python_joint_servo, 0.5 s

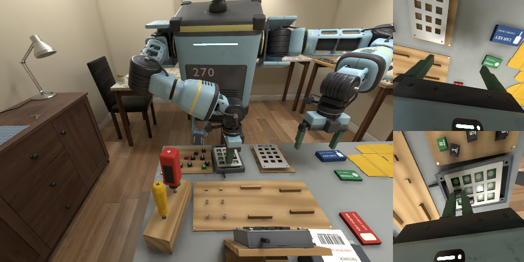R joints 101 -4 -112 92 82 -69 -4, 351 84 40, 0 0 -100, -97 -22 0, 13. L joints 125 79 -124 128 82 -74 59, 345 370 127, 1 -1 -100, -17 99 -1, 110. Torso joints 475. Base. Camera 901 62 510, -83 -16 -53, -17 98 -3
right.servo_j([1.755, -0.064, -1.952, 1.611, 1.429, -1.205, -0.073])
right.gripper.move(0.013)
left.servo_j([2.177, 1.379, -2.169, 2.229, 1.427, -1.290, 1.023])
left.gripper.move(0.110)
torso.move(0.475)
base.move(0.000, 0.000, 0.000)

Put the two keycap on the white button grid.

right.servo_j([1.742, -0.067, -1.960, 1.600, 1.419, -1.198, -0.076])
right.gripper.move(0.010)
